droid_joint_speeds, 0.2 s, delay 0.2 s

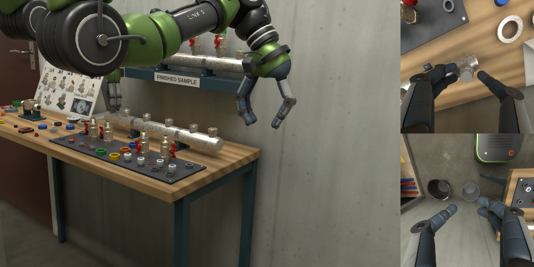R joints 9 -12 120 -39 -95 -111, 379 -334 195, 0 0 -100, -8 100 0, 37, tips 0 -28 146, 12 27 147, -12 27 147. L joints 11 15 71 -34 -62 -119, 577 378 87, 1 0 -100, 46 89 0, 36, tips 0 27 145, 12 -27 146, -12 -25 146. Torso joints 790. Base. Camera -298 -688 375, 77 58 -28, 61 -79 3

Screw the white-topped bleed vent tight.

[0.00, 0.00, 0.00, 0.00, 0.00, 0.00, 0.71, 0.000, 0.000, 0.000, 0.000, 0.000, 0.000, 0.000, 0.000, 0.000, -0.01, -0.07, 0.09, 0.07, 0.06, -0.17, 0.60, 0.000, 0.000, 0.000, 0.000, 0.000, 0.000, 0.000, 0.000, 0.000, 0.000, 0.000, 0.000, 0.00]
